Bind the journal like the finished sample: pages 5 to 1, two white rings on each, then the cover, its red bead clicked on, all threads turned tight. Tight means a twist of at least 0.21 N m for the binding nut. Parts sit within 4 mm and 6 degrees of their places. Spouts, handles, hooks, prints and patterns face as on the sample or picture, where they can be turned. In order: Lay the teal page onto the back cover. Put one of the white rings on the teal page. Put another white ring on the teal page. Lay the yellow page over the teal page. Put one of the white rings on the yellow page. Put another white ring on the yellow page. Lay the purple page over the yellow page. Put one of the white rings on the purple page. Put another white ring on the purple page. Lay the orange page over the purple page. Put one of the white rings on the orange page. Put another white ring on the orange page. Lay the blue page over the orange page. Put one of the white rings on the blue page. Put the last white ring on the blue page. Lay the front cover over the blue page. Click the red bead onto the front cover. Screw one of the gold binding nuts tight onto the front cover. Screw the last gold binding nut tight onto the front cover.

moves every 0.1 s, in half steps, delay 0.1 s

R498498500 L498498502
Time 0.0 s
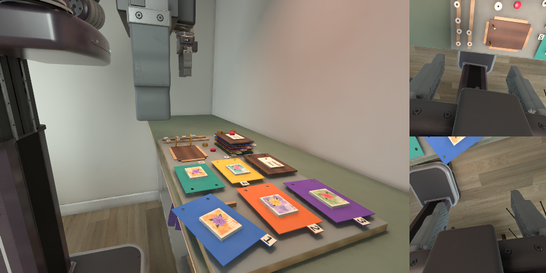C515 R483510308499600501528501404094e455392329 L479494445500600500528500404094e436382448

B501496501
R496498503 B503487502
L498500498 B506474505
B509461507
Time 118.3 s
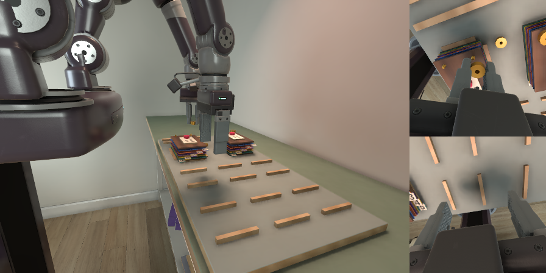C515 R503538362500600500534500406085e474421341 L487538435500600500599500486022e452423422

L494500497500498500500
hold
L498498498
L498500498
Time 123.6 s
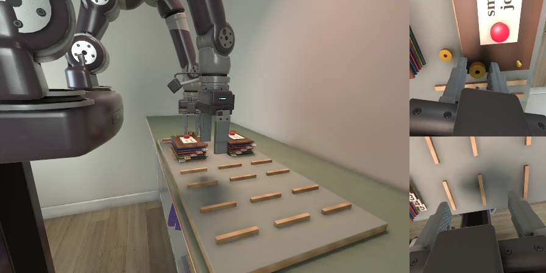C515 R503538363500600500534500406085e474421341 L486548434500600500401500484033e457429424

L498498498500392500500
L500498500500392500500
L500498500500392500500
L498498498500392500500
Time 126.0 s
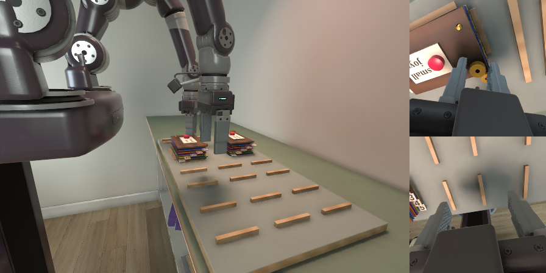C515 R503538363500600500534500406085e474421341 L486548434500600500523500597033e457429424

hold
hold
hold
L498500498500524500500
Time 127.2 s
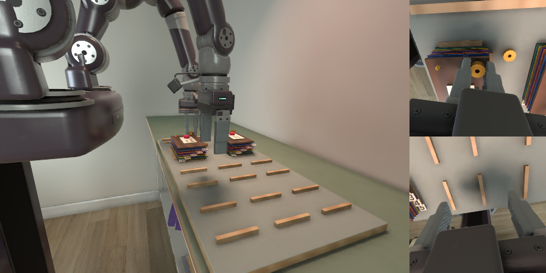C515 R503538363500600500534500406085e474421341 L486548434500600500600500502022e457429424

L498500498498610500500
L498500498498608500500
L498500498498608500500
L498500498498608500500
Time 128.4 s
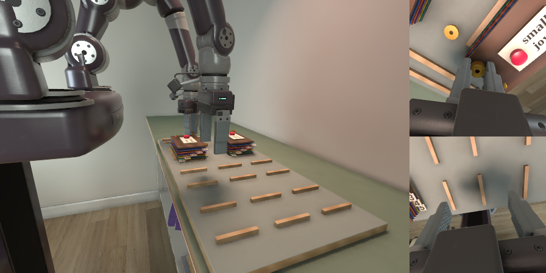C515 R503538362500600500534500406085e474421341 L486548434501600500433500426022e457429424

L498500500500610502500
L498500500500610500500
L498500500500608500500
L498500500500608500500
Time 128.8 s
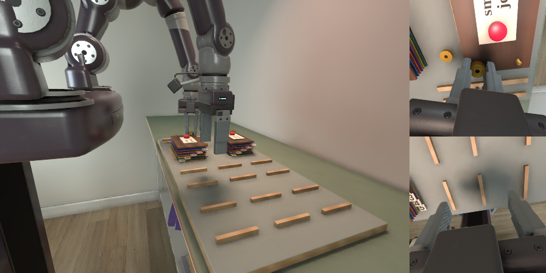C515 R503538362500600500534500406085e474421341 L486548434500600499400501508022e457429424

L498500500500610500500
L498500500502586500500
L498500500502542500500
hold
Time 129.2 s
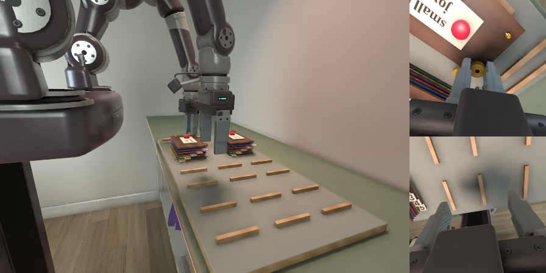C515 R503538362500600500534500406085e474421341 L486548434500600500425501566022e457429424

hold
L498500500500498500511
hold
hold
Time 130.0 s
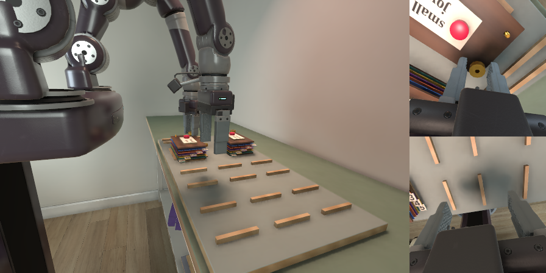C515 R503538363500600500534500406085e474421341 L486548434500600500424500565033e457429424

L498498500500396500500
L498498500500392500500
L500498500500392500500
L498498498500392500500
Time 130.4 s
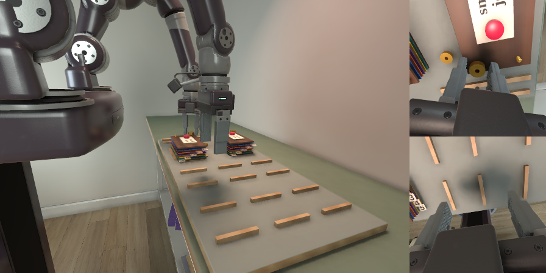C515 R503538363500600500534500406085e474421341 L486548434500600500400500495033e457429424

L498498498500392500500
L498498498500392500500
L500498500500392500500
L500500500500392500500
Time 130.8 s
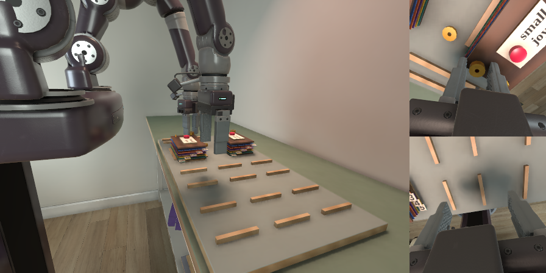C515 R503538363500600500534500406085e474421341 L486548434501600500435500424033e457429424

L498500498500392502500
L498498498500392502500
L498498500500392500500
L498498500500392500500
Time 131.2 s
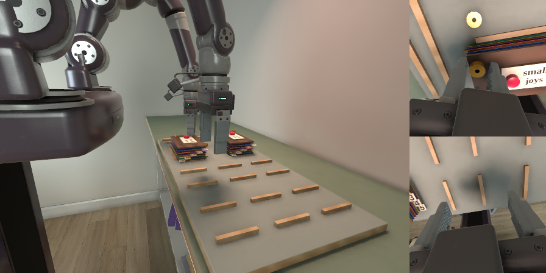C515 R503538363500600500534500406085e474421341 L486548434500600500509500400033e457429424

L498498498500392500500
L500498498502390500500
L498498498502392500500
L498498498500392500500
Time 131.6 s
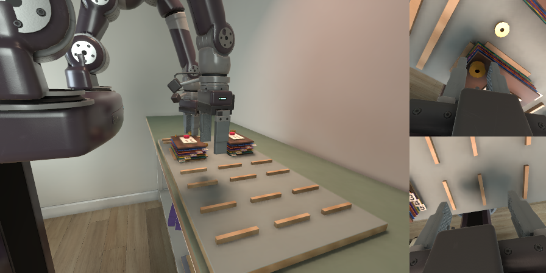C515 R503538363500600500534500406085e474421341 L486548434500600500579500438033e457429424

L498500500500392500500
L500500500500392500500
L498498498500392500500
L498498498500392500500
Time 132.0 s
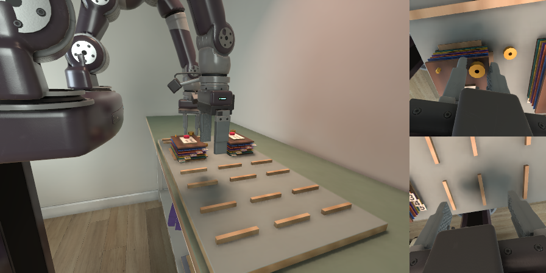C515 R503538363500600500534500406085e474421341 L486548434500600500599500514033e457429424

L498498498502392500500
L500498500502392500500
L498498500502392500500
L498498500500400500500
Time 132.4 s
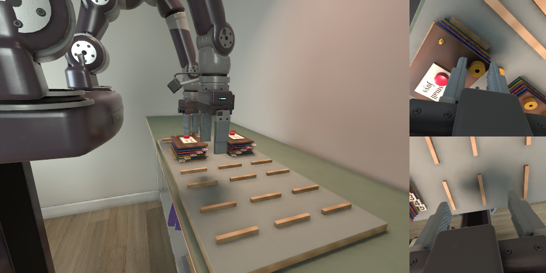C515 R503538363500600500534500406085e474421341 L486548434500600500559500581033e457429424

L498498498500436498500
hold
hold
hold
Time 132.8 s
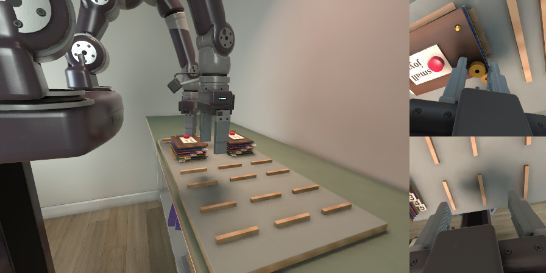C515 R503538363500600500534500406085e474421341 L486548434500600500524500597033e457429424

L500498500500500500467
hold
hold
hold
L498500498500524500500
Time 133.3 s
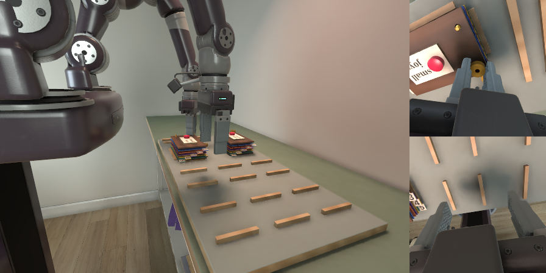C515 R503538363500600500534500406085e474421341 L486548434500600500524500597022e457429424

L498500498500568500500
L498500498500598500500
L498500498500606500500
L498500498500608500500
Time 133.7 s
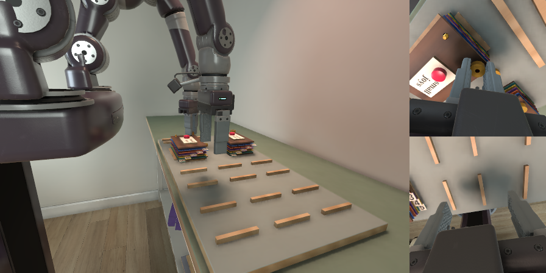C515 R503538363500600500534500406085e474421341 L486548434500600500562500578022e457429424

L498500498500608500500
L498500498500608500500
L498500498500608500500
L498500498500606500500
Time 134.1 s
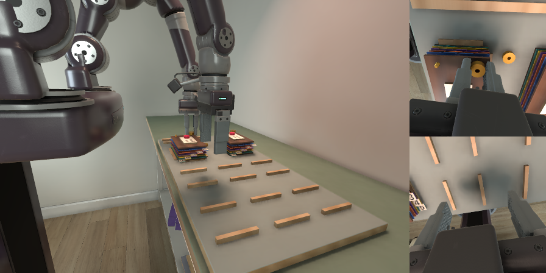C515 R503538363500600500534500406085e474421341 L486548434500600500598500520022e457429424

L498500498500606500500
L498500498500608500500
L498500498500608500500
L498500498500608500500
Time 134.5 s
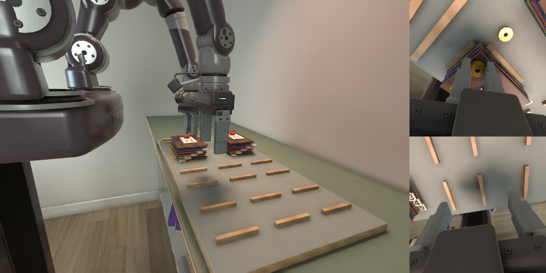C515 R503538363500600500534500406085e474421341 L486548434500600500577500436022e457429424

L498500498500608500500
L498500498500608500500
L498500498500608500500
L498500498500608500500
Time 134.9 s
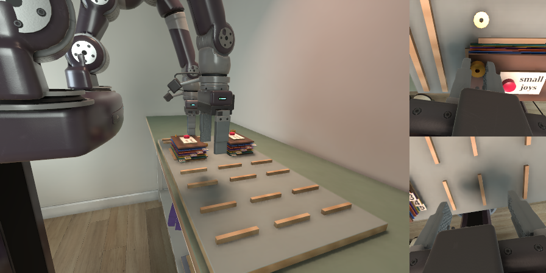C515 R503538363500600500534500406085e474421341 L486548434501600500507500400022e457429424

L498500498500608500500
L498500498500608502500
L498500498500608502500
L498500498500608500500
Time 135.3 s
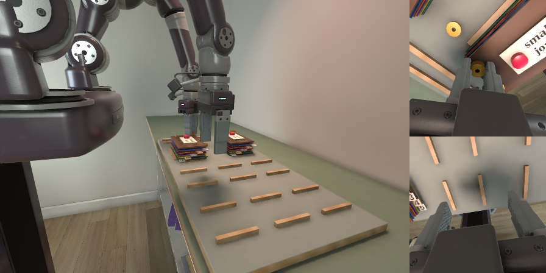C515 R503538363500600500534500406085e474421341 L486548434500600500433500426022e457429424

L498500498500608500500
L498500498500608502500
L498500498500608500500
L498500498500608500500
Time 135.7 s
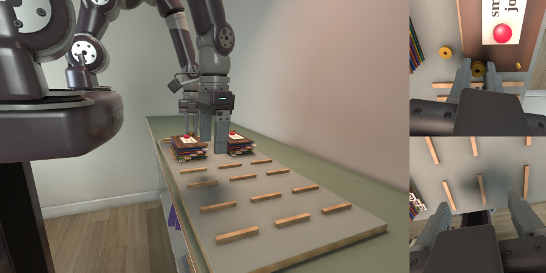C515 R503538363500600500534500406085e474421341 L486548434500600500400500497022e457429424

L498500498500608502500
L498500498500584500500
L498500498500540500500
L498500498500510502500
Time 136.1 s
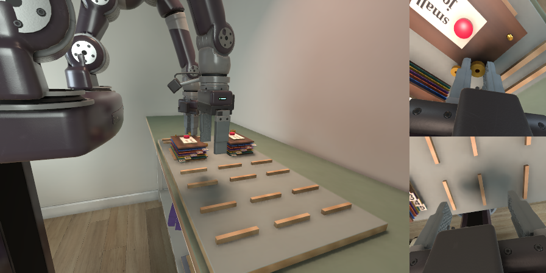C515 R503538363500600500534500406085e474421341 L486548434501600500424501565022e457429424

hold
hold
L498500498500498500511
hold
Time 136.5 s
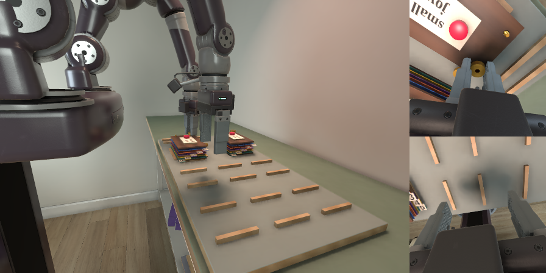C515 R503538363500600500534500406085e474421341 L486548434500600500427500569022e457429424

hold
L500498500
L500496500500476500500
L500498500500434500500
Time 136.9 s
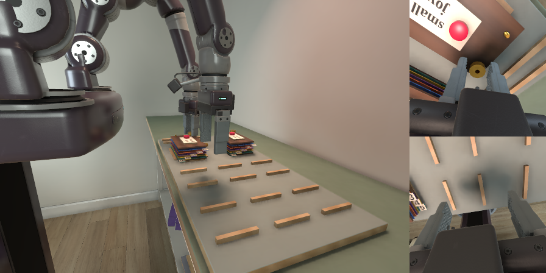C515 R503538363500600500534500406085e474421341 L486548434500600500426500567033e457429424

L498498500500404500500
L498498500500392500500
L498498498500392500500
L500498498500392502500
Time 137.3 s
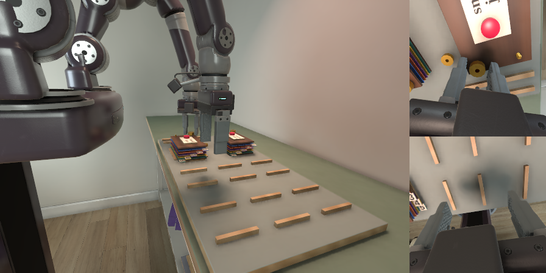C515 R503538363500600500534500406085e474421341 L486548434500600500401501513033e457429424

L500498498500392502500
L498498500502392500500
L498500500502392500500
L498498498500392500500
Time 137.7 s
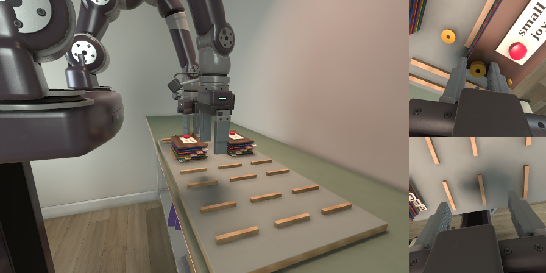C515 R503538363500600500534500406085e474421341 L486548434500600500429500430033e457429424

L498498498500392500500
L498498498500392500500
L500500500500392500500
L500498500500392500500
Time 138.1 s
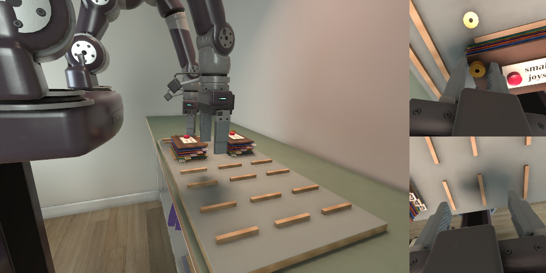C515 R503538363500600500534500406085e474421341 L486548434500600500501500400033e457429424

L498498498500392500500
L498498498500392500500
L498498498500392500500
L498498500500392500500
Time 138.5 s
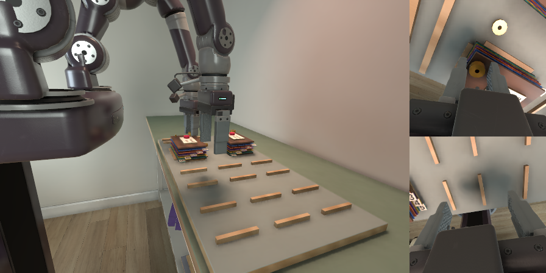C515 R503538363500600500534500406085e474421341 L486548434500600500573500431033e457429424

L498498500500392500500
L498500498502392500500
L498500498502392500500
L498498498500392500500
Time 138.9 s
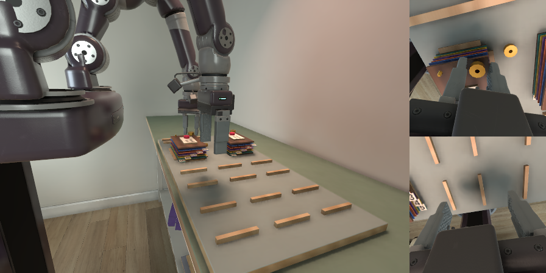C515 R503538363500600500534500406085e474421341 L486548434500600500600500495033e457429424

L500496500500392500500
L500498500500392500500
L498500498500392500500
L498498498502394500500
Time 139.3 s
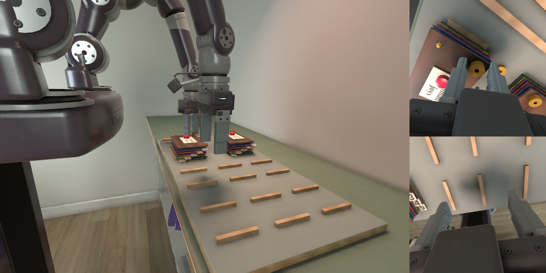C515 R503538363500600500534500406085e474421341 L486548434500600500566501576033e457429424

L498498498502416500500
L500498498500458500500
hold
L498498500
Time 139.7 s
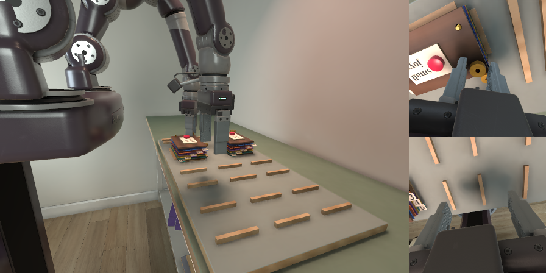C515 R503538362500600500534500406085e474421341 L486548434500600500523500597033e457429424

hold
L498498500502502498467
hold
L498498498500500500500
hold
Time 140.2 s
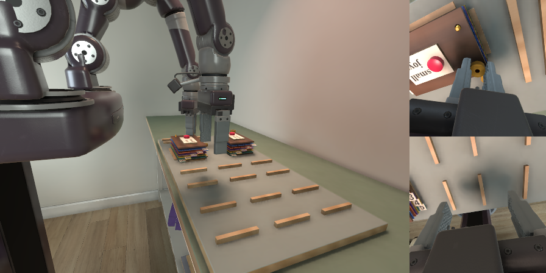C515 R503538363500600500534500406085e474421341 L486548434500600500524500597022e457429424

L500498498500524500500
L500498498500566500500
L498500498500598500500
L498498498500608500500
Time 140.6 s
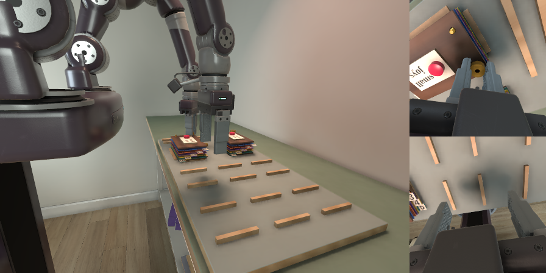C515 R503538363500600500534500406085e474421341 L486548434500600500544500590022e457429424

L498498498500608500500
L498500500500608500500
L498500500500608500500
L498498500500608500500
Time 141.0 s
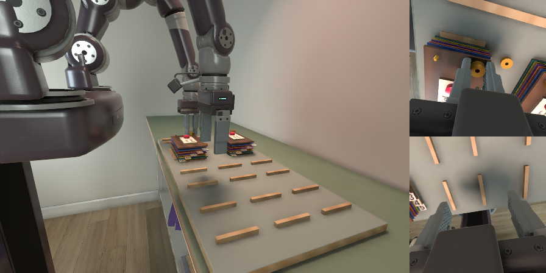C515 R503538363500600500534500406085e474421341 L486548434501600500592499540022e457429424

L498498500500608500500
L498498500500608500500
L500498498500608502500
L500500498500608502500
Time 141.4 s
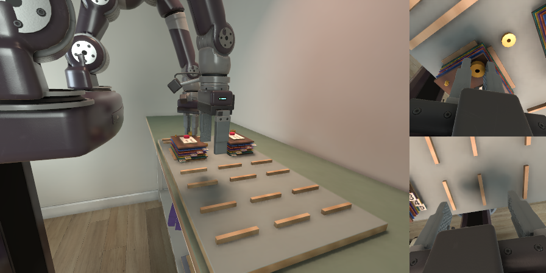C515 R503538363500600500534500406085e474421341 L486548434501600500588499452022e457429424

L498500498500608500500
L498498500500608500500
L498498500500610502500
L498498500500608500500
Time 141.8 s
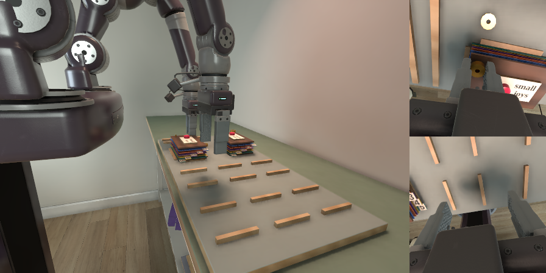C515 R503538363500600500534500406085e474421341 L486548434500600500526500404022e457429424

L498500498500608500500
L498500498500608500500
L498500498500608500500
L498498498500608500500
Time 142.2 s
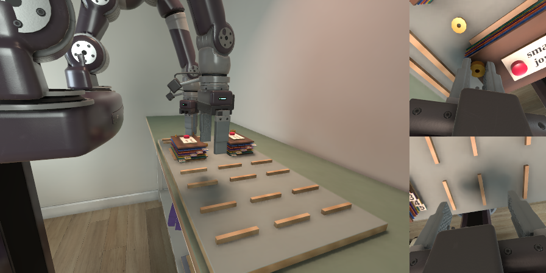C515 R503538363500600500534500406085e474421341 L486548434500600500449500414022e457429424

L498498500500608500500
L498498500500608500500
L498498498500608500500
L498498498500610500500
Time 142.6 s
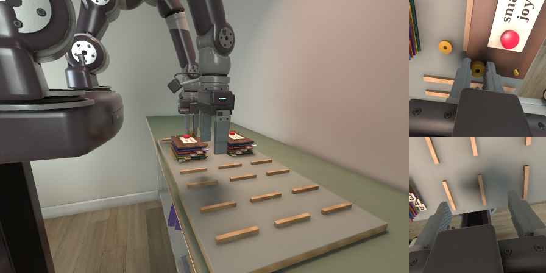C515 R503538362500600500534500406085e474421341 L486548434500600500403500478022e457429424

L498498500500610500500
L498498500500608500500
L498498498500584500500
L498498498500542500500
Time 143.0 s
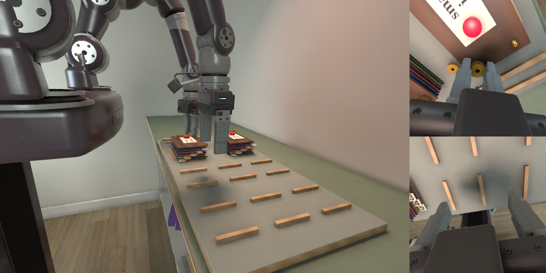C515 R503538362500600500534500406085e474421341 L486548434500600500417500555022e457429424

hold
hold
L498498500500500500511
hold
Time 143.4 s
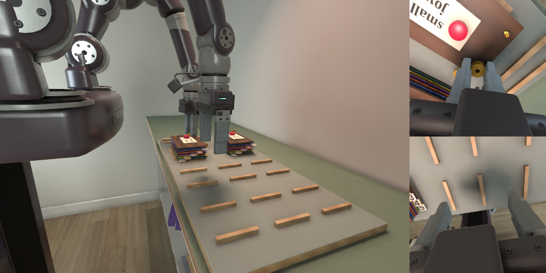C515 R503538363500600500534500406085e474421341 L486548434500600500428500570022e457429424

hold
hold
L500500498500492500500
L500500498500454500500
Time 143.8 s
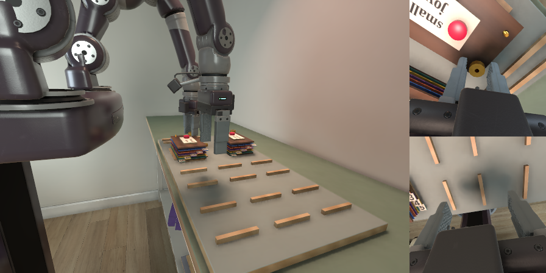C515 R503538363500600500534500406085e474421341 L486548434500600500428500570033e457429424

L498498498500414500500
L498498498500396500500
L498498500500392500500
L498498500500392500500
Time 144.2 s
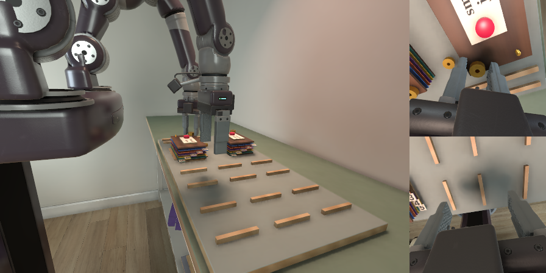C515 R503538363500600500534500406085e474421341 L486548434500600500403500524033e457429424

L498498498500392500500
L500498498500392500500
L500498500500392500500
L498498500500392502500
